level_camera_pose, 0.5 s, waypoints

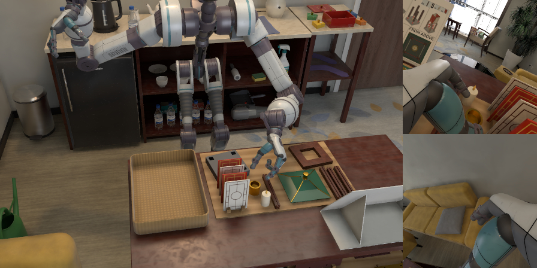R -556 758 1610, 45 58 -68, -89 29 -34, 119, tips 21 -14 152, 30 130 154, 6 130 155. L 263 1131 1232, -62 60 -51, -64 0 77, 40, tips 22 -16 153, 22 -99 155, 8 -54 93. Base. Camera 2015, 1 61 79, 100 -1 0
R361690653545558432411529466119t500500500i500500500m500500500 L566783558438560449436500577040t500500500i500500500m500500500 B500500500

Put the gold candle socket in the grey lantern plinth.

R361690652 L560794552448561439424500565032t500493500i500507500m500500498
